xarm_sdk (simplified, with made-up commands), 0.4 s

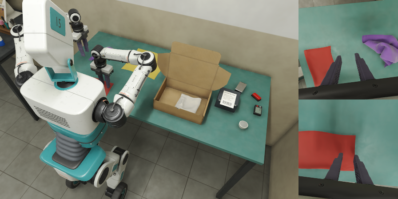R 363 40 48, 0 0 -100, -2 -100 0, 33. L 497 266 138, 0 0 -100, 100 7 0, 40. Base. Camera -360 -579 1018, 58 25 -77, 40 -91 1
right.set_servo_cartesian([363.0, 40.3, 47.8, 179.9, 0.2, -1.2])
right.set_gripper_position(218)
left.set_servo_cartesian([496.7, 265.6, 137.8, -179.9, 0.1, 94.2])
left.set_gripper_position(267)
base.move(0.0, 0.0, 0.0)

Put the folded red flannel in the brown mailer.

right.set_servo_cartesian([364.4, 39.7, 45.4, 180.1, -0.1, 4.1])
left.set_servo_cartesian([496.5, 265.7, 137.9, -179.9, 0.1, 94.3])
base.move(-0.1, 0.0, 0.0)
